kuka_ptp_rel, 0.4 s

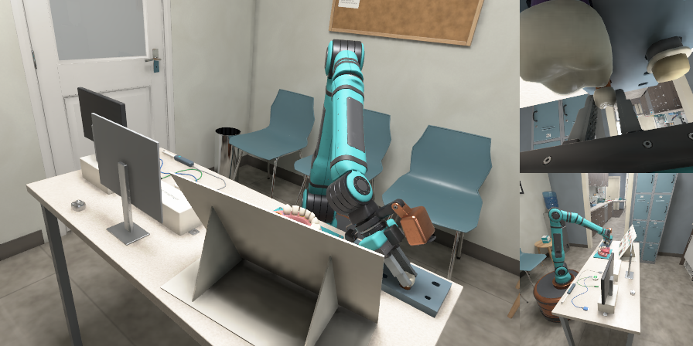R joints -23 2 119 63 46 -97, 606 389 45, 14 75 -64, -98 19 0, 25. Base. Camera 1334 379 569, -80 -42 -42, -49 87 7

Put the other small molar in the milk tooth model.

PTP_REL {A1 0.08, A2 -1.91, A3 -2.08, A4 -2.82, A5 1.46, A6 4.54}
GRIP(0.0)
